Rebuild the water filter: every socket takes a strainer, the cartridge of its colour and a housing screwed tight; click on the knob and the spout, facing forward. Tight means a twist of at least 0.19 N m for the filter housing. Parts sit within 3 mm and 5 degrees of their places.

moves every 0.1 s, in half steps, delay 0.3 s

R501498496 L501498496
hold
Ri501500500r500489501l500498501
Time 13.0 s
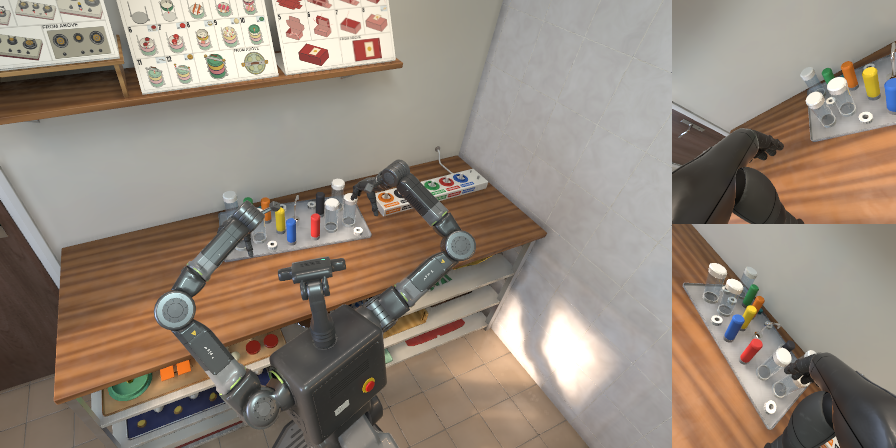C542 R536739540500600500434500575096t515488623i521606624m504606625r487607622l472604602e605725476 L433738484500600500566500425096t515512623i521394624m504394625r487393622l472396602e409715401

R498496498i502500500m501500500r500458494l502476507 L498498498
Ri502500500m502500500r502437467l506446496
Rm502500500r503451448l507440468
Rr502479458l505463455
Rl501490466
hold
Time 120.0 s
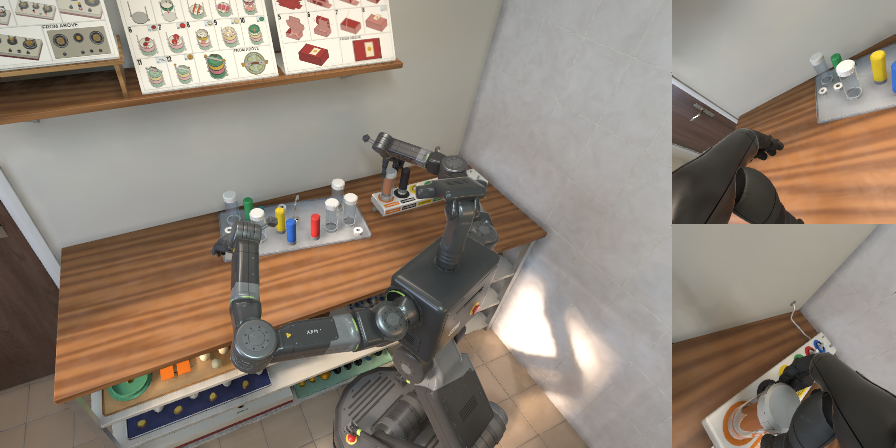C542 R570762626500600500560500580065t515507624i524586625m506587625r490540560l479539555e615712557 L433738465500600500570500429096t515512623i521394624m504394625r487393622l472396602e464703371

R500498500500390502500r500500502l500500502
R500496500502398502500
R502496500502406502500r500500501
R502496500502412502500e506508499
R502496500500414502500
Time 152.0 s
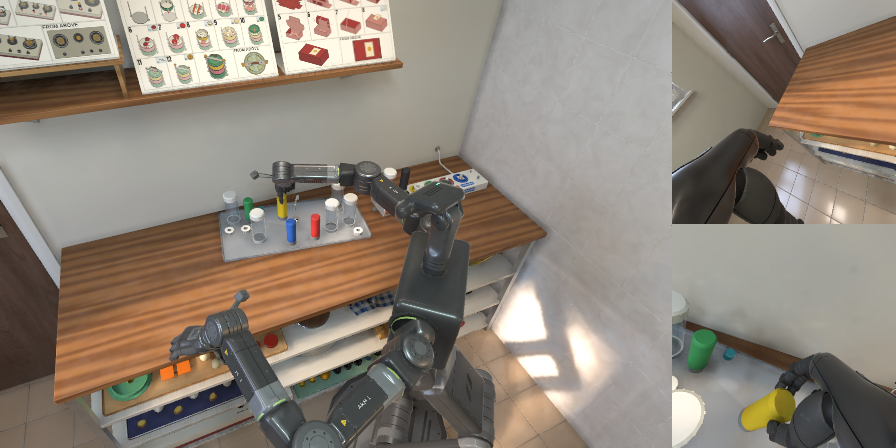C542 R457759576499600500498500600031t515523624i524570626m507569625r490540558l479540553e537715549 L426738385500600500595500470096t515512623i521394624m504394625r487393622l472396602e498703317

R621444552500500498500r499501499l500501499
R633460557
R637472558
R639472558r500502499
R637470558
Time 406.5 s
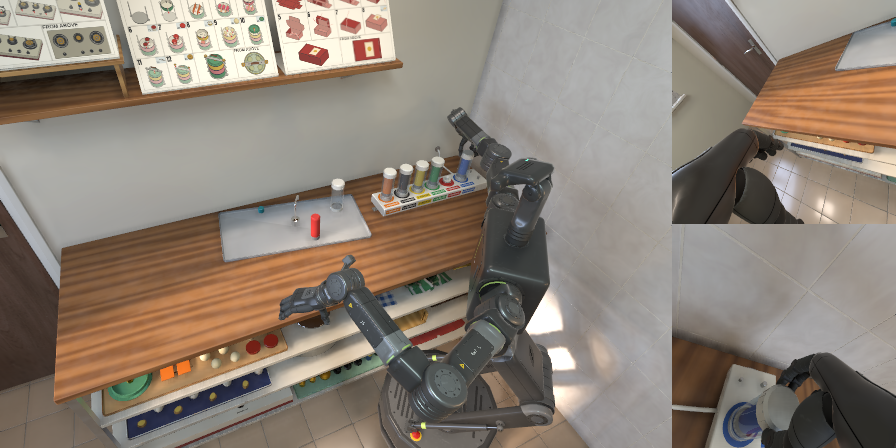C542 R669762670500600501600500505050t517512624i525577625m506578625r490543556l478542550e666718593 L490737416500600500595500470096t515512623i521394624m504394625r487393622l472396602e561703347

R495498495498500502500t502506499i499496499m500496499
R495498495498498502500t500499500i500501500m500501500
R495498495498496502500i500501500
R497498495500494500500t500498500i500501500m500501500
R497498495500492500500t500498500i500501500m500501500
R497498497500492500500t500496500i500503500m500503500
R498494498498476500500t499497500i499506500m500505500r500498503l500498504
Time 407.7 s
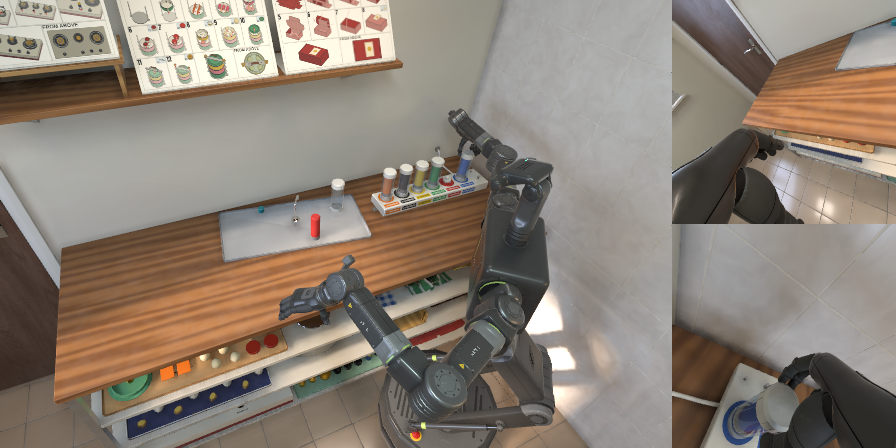C542 R668761670501600500598500519062t517508625i525584625m506585625r490542558l478541553e674718591 L490737416500600500595500470096t515512623i521394624m504394625r487393622l472396602e561703347

R394464441500460498500r500500502e522506493
R377482429500452500500r500500502l500500502e515510495
R368494423498450500500r500500502l500500502
R366498422498448500500
R364500422498448500500r500499501
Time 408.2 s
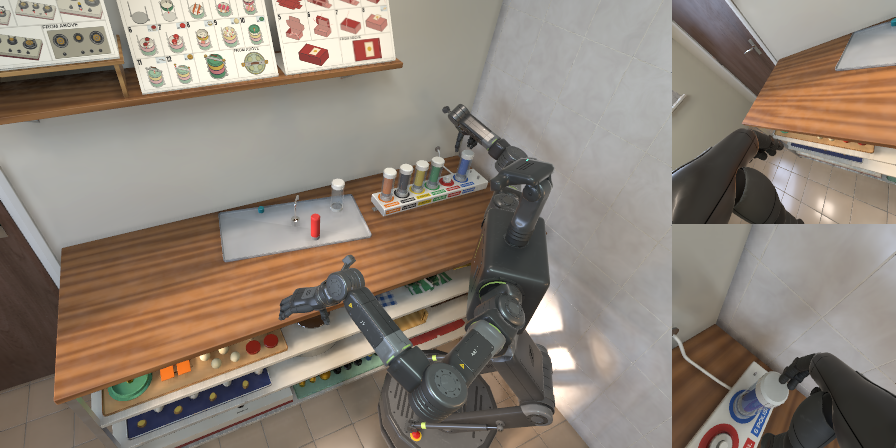C542 R656750663500600501586499550063t515508625i524585625m506586625r490541564l478539557e681718588 L490737416500600500595500470096t515512623i521394624m504394625r487393622l472396602e561703347

R366500422498448502500
R364500422498448502500
R366498422498448502500
R364498422500448502500
R365498424500448502500
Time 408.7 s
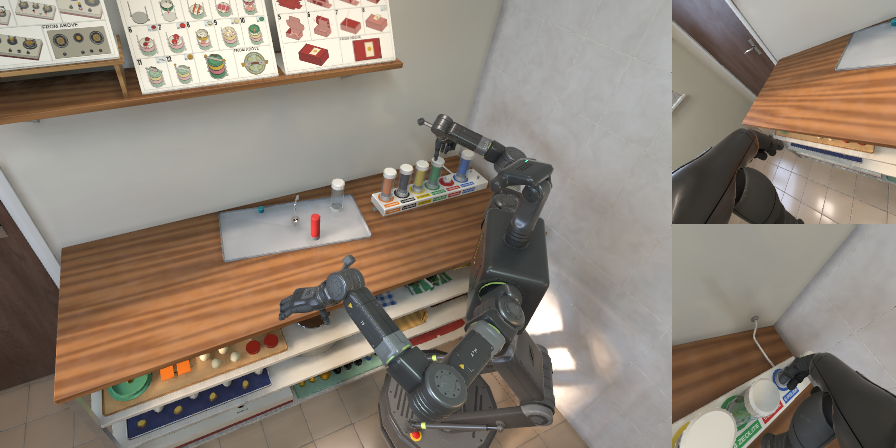C542 R625749644501600500557499582063t515508625i524585625m506586625r490540566l478539559e679719589 L490737416500600500595500470096t515512623i521394624m504394625r487393622l472396602e560704347

R366498422500448500500
R369498425498448500500e427490516
R368500423500448500500e421488513
R369500425500448502500e418486508
R370508423500448502500e413490503
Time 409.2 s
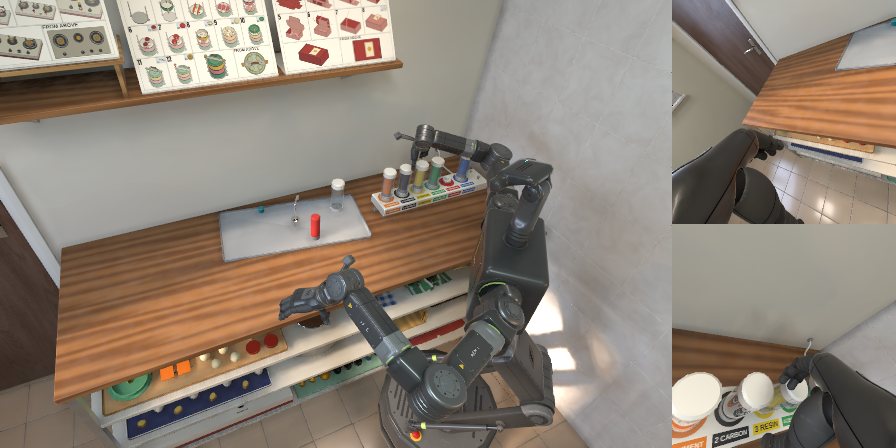C542 R595749627500600500520500598063t515508625i524585625m506586625r490540566l478539559e665718593 L490737416500600500595500470096t515512623i521394624m504394625r487393622l472396602e560704347

R373516426500450502500
R373524426500450502500
R375528429500450500500
R373530428500450502500
R373530426500450502500
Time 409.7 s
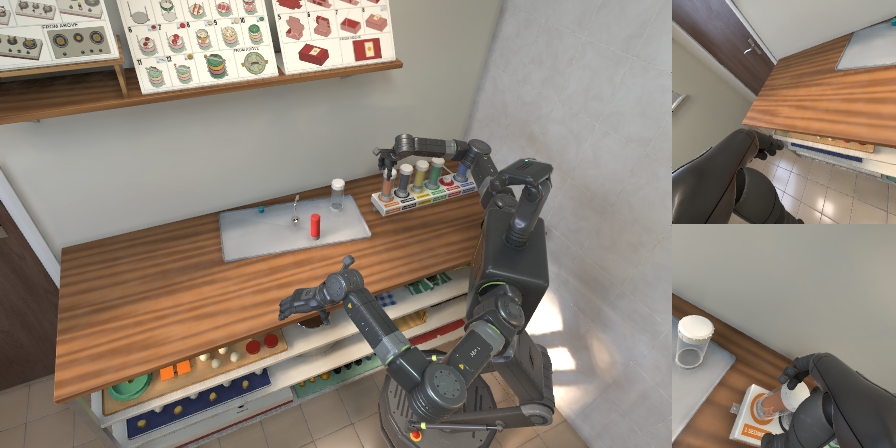C542 R562750608501600500476500597063t515508625i524585625m506586625r490540566l478539559e644715594 L490737416500600500595500470096t515512623i521394624m504394625r487393622l472396602e561703347

R373530426500450502500e406506471
R375530429500450502500e406506464
R373530428500450502500e403510456
R375534429500450502500e405518450
R384532433502454502500
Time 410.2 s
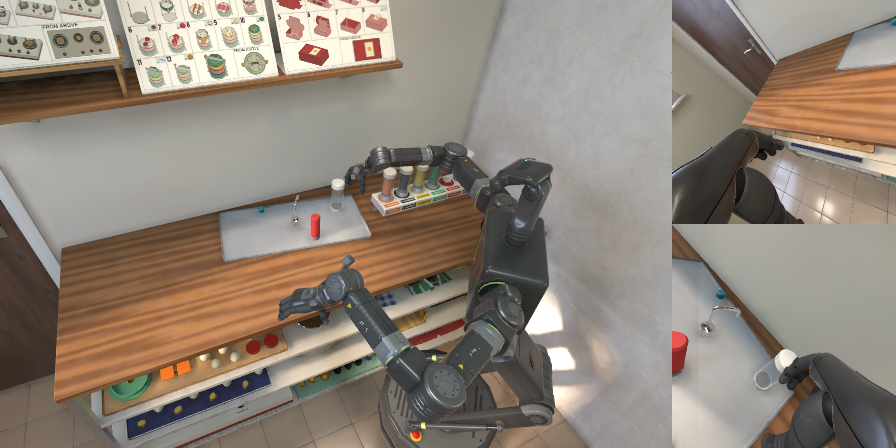C542 R528759588501600500434501575063t515508625i524585625m506586625r490540566l478539559e620717589 L489737416500600500595500470096t515512623i521394624m504394625r487393622l472396602e561703347

R395536439502458502500
R418532455499468504500
R445530471499476504500
R474520488
R492508498
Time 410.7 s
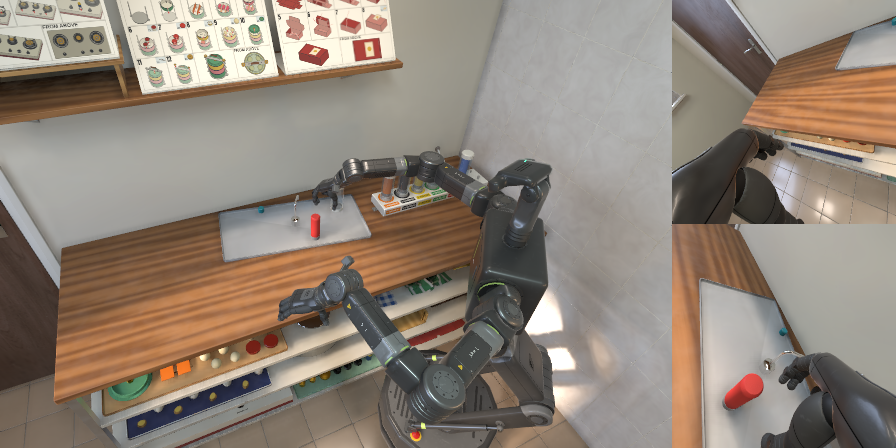C542 R498767570501600500410501543063t515508625i524585625m506586625r490540566l478539559e597721576 L489738416500600500595500470096t515512623i521394624m504394625r487393622l472396602e561704347

hold
R503500503500500500500
hold
R502498500
R502500500t500504500i500496500m500496500
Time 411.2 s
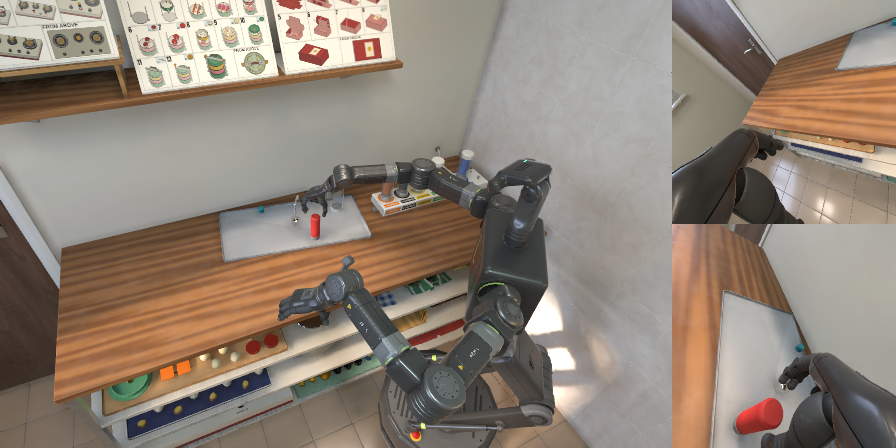C542 R490772566500600500406500533063t515508625i524585625m506586625r490540566l478539559e591723570 L489737416500600500595500470096t515512623i521394624m504394625r487393622l472396602e561704347

R504512501t500505500i500495500m500495500
R503522503
R503530503t500503500
R503528503t500499500
R504528501t500502500i500498500m500498500
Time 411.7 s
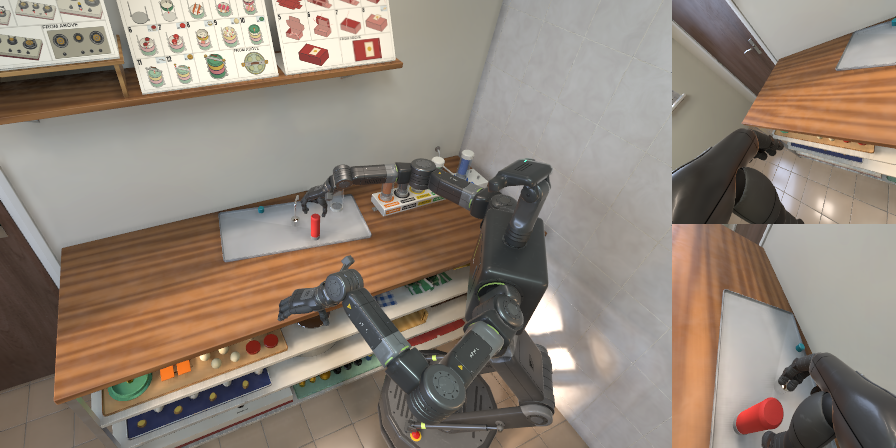C542 R490773566500600500405500533057t515511625i524582625m506582626r490540566l478539559e591724570 L489737416500600500595500470096t515512623i521394624m504394625r487393622l472396602e561704347

R503520503t500501500i500499500m500499500
R503512503t500501500i500501500
Ri500501500
hold
hold
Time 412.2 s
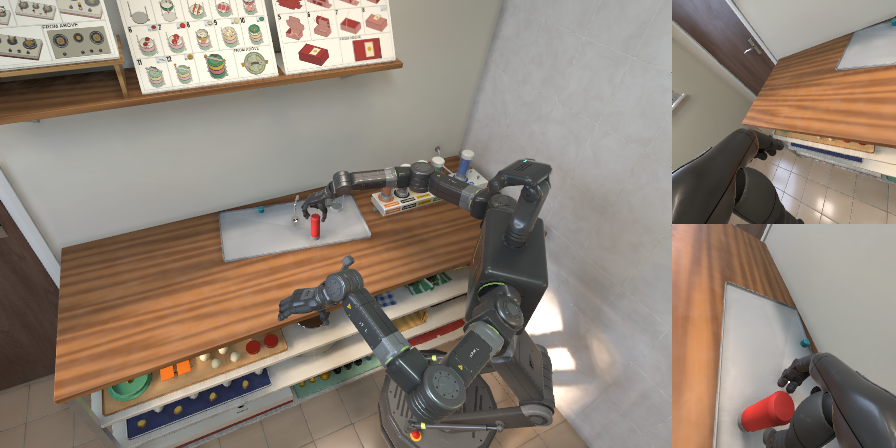C542 R490780566500600500405500533051t515513625i524579625m506580626r490540566l478539559e591728570 L489737416500600500595500470096t515512623i521394624m504394625r487393622l472396602e561704347

hold
hold
R504498501
R506498501
hold
R506498501
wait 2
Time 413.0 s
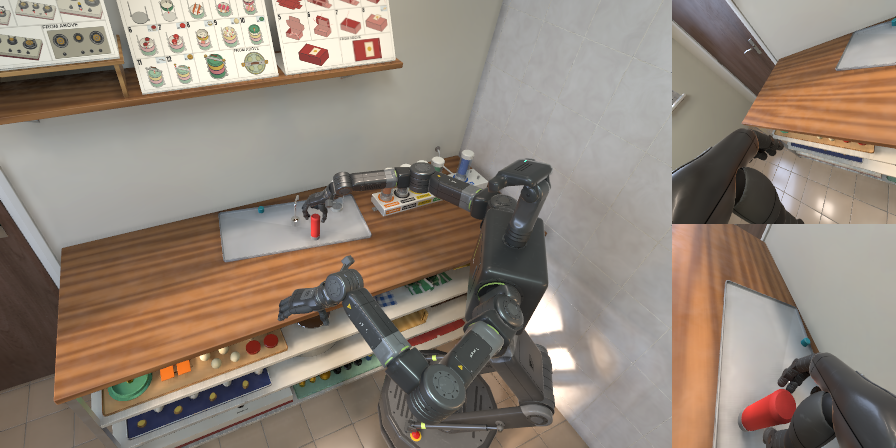C542 R490781566500600500405500533052t515514625i524580625m506580626r490540566l478539559e592728570 L489737416500600500595500470096t515512623i521394624m504394625r487393622l472396602e561704347

Rt500502500i500498500m500497500
Rt500505500i500495500m500495500
Rm500495500
Rt500505500i500495500m500495500
Rt500504500i500495500m500495500
Rt500504500i500495500m500495500
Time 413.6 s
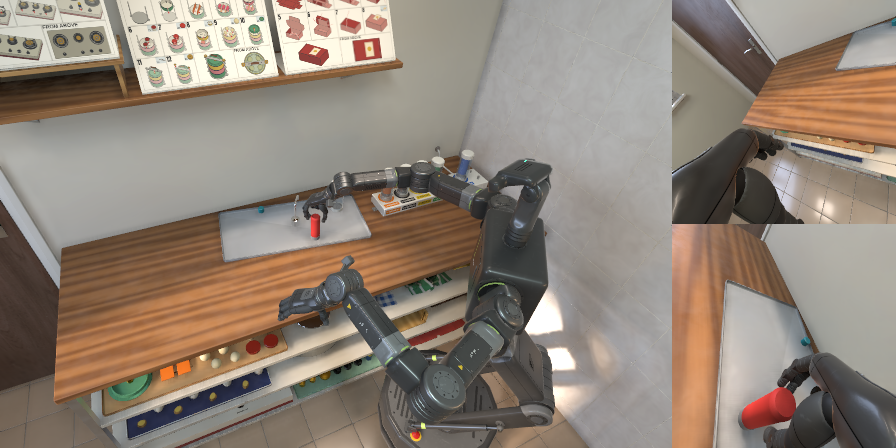C542 R491781566500600500405500533047t515515625i524578625m506577626r490540566l478539559e592728571 L489737416500600500595500470096t515512623i521394624m504394625r487393622l472396602e561704347

Rt500504500i500495500m500494500
Rt499501500i500495500m500494500
Rt500507499i500498500m500497499r500500499
R502498500t501516496i499495498m500495497r500500497l501500498
R502496500t502525494i499492498m500492496
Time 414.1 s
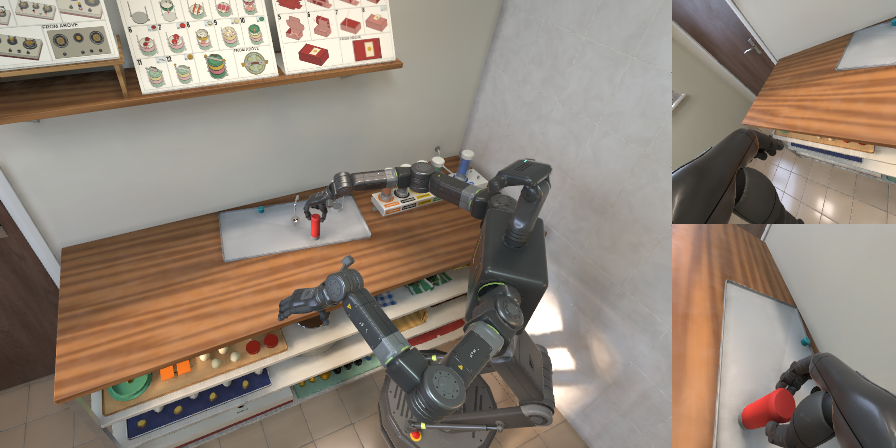C542 R491781566500600500405500533035t515521625i524571625m506570626r490540566l478539559e592728571 L489737416500600500595500470096t515512623i521394624m504394625r487393622l472396602e561704347

R502474500t502522494i499491497m500490496r500500497l501501497e500484500
R504448501t502521494i499488497m499488496r500500497e502472502
R511412507r500500497l500500498e508458510
R526392514r500500497l500500498e520452521
R558394534500504500500e550454542
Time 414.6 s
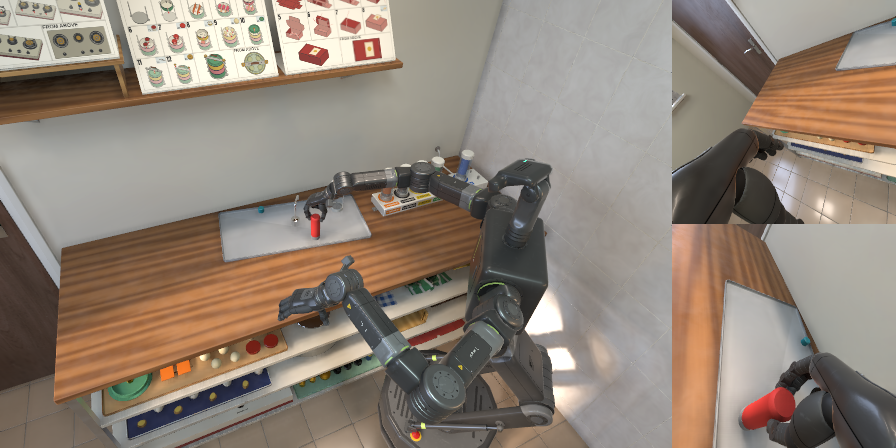C542 R491781566501600500405501533032t515523624i524571625m506569625r490540563l479539557e592727571 L489737416500600500595500470096t515512623i521394624m504394625r487393622l472396602e561704347

R592410554500506500500m500490496r500501497l500501498e580464561
R614424569500508500500e602472566
R619432570498506500500l500501498e608480559
R618430570498506500500r499501498l500501498e606480549
R618434568500508498500e606484540
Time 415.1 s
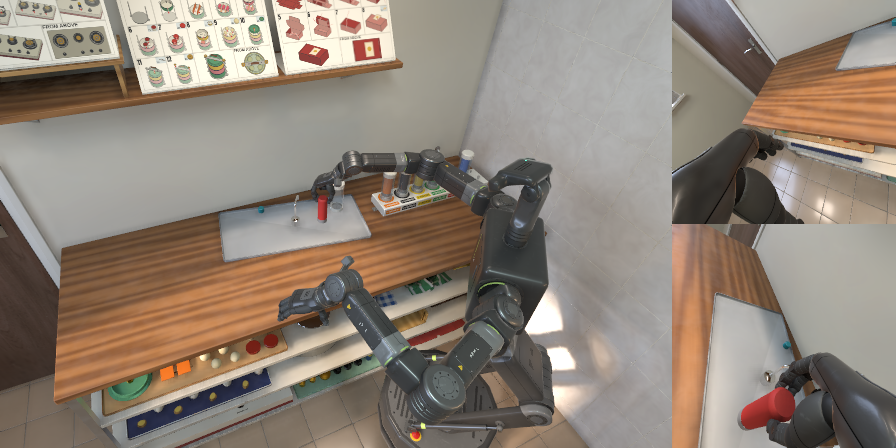C542 R500757572500600501406500535031t516523624i525570625m505568625r490540559l479540554e601717579 L489737416500600500595500470096t515512623i521394624m504394625r487393622l472396602e561703347

R616432567500508498500
R616432565498506498500m501490497r500502499
R618430568498506498500
R620430568500508500500
R618430568500508500500
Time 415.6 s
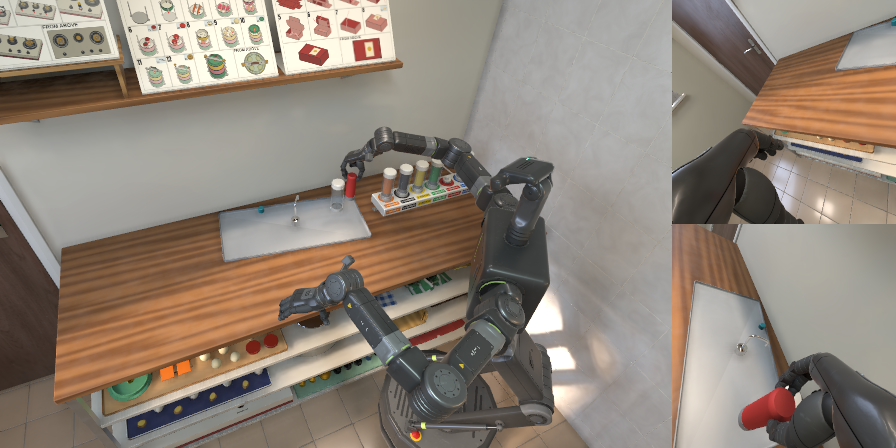C542 R529741590499600501409499540031t516523624i525570625m505568625r490541556l478542551e627712591 L490737416500600500595500470096t515512623i521394624m504394625r487393622l472396602e561703347

R618432568500508500500
R619436570500508498500
R622450569498508498500
R623468571498508498500
R629484574500508500500
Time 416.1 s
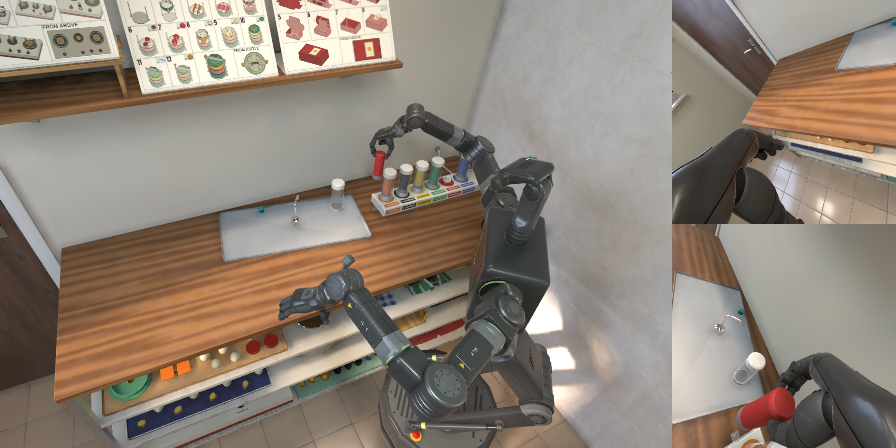C542 R557724607499600500411499546031t516523624i525570625m507568625r490543556l478542551e650711594 L490737416500600500595500470096t515512623i521394624m504394625r487393622l472396602e561703347

R629494574500508500500
R631498575500508500500e567524484
R629498572500508498500e555524486
R629498574500508498500e546522486
R625494571500508498500e536516488
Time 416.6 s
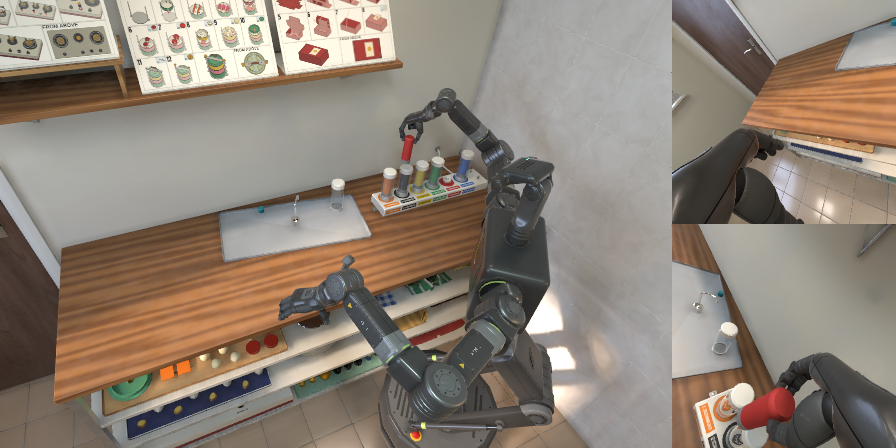C542 R585718623500600500414500551031t516523624i525570625m507568625r490543556l478542551e669714592 L490737416500600500595500470096t515512623i521394624m504394625r487393622l472396602e561703347

R629496574500508498500e527514490
R627498572500508498500e514510493
R625504573500508500500
R607536563502506500500
R584576548502506498500
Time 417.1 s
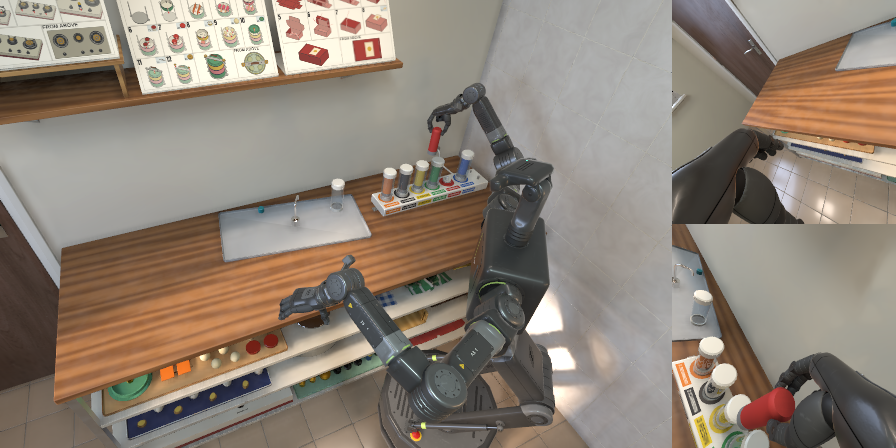C542 R620718644500600500418500558031t516523624i525570625m507568625r490543556l478542551e680719589 L490737416500600500595500470096t515512623i521394624m504394625r487393622l472396602e561703347

R560610534
R546628525500504498500e553538467
R529628517e542542470
R514618509
R505590503
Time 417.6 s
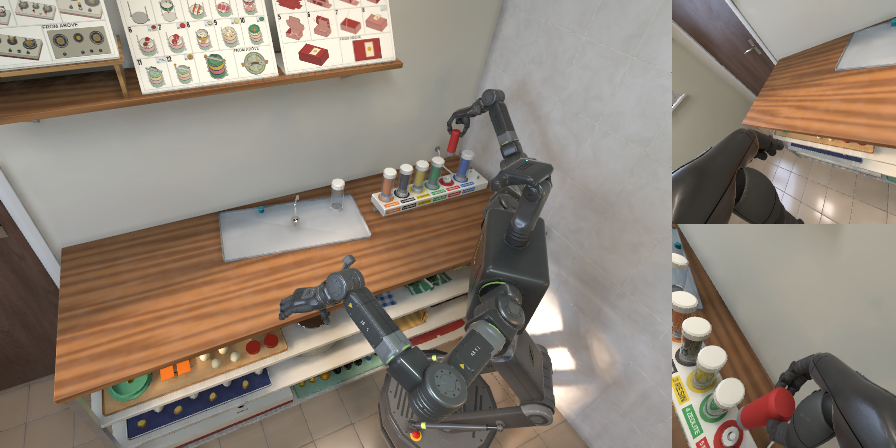C542 R645731659500600500421500562031t516523624i525570625m507568625r490543556l478542551e687723585 L490737416500600500595500470096t515512623i521394624m504394625r487393622l472396602e561703347

R498560500
R497530497
hold
hold
hold
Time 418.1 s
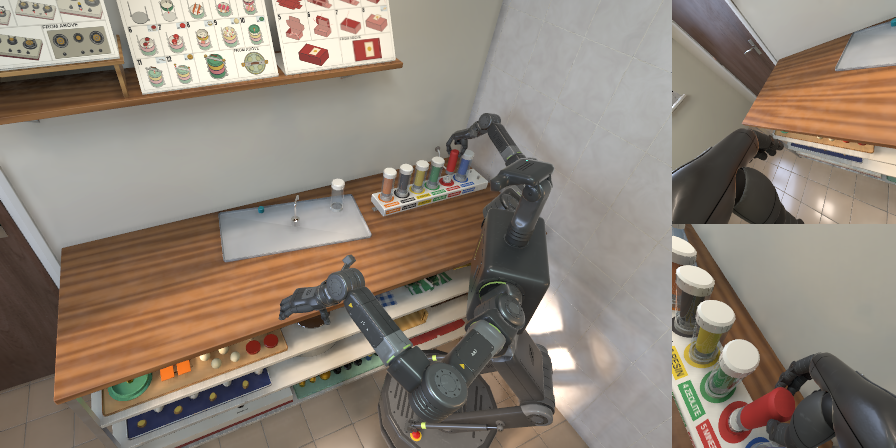C542 R650758662500600500422501562031t516523624i525570625m507568625r490543556l478542551e695730579 L490737416500600500595500470096t515512623i521394624m504394625r487393622l472396602e561703347

hold
hold
R494496499t503521494i497488497
hold
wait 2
R500506498
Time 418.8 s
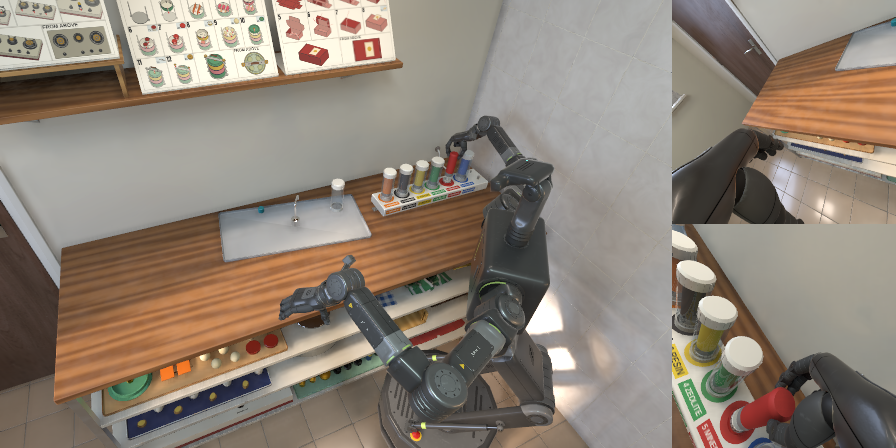C542 R650759662500600500422500563031t516523624i524570625m507568625r490543556l478542551e695731579 L490737416500600500595500470096t515512623i521394624m504394625r487393622l472396602e561703347

R502516500
R502522500
R498522500
R498522498
R498518500t500521494
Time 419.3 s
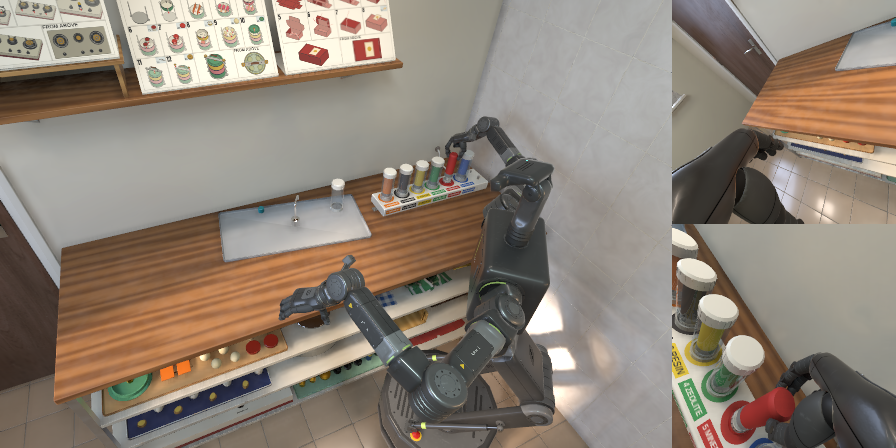C542 R649760662500600500422500562031t517523624i524570625m507568625r490543556l478542551e696731579 L490737416500600500595500470096t515512623i521394624m504394625r487393622l472396602e561703347

R498510500
R496502499
R497498497
hold
hold
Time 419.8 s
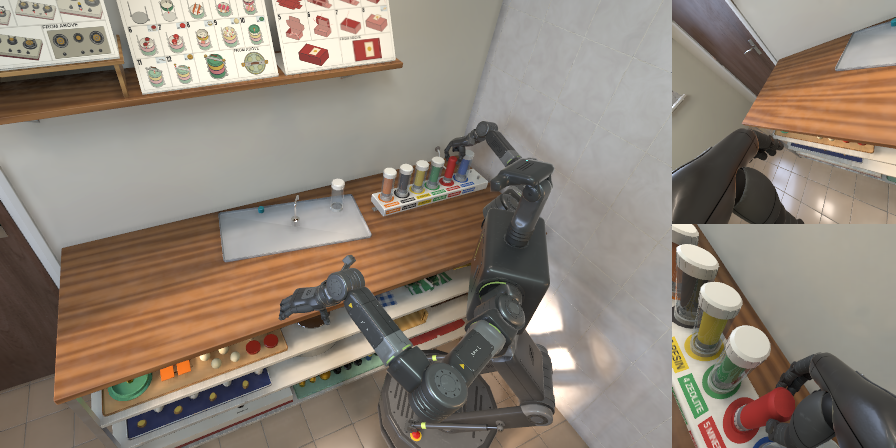C542 R650766662500600500422500562031t516523624i524570625m507568625r490543556l478542551e696732578 L490737416500600500595500470096t515512623i521394624m504394625r487393622l472396602e561703347

hold
hold
R498498498
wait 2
R498500498500498500500t500511498i499494499m500495498
R498500500500496500500t501500500i500499500m500499500
R498500500500492500500t500499500i500501500m500501500
R498500500500492500500t500499500i500502500m500502500
R498500498500492500500t500499500i500502500m500503500
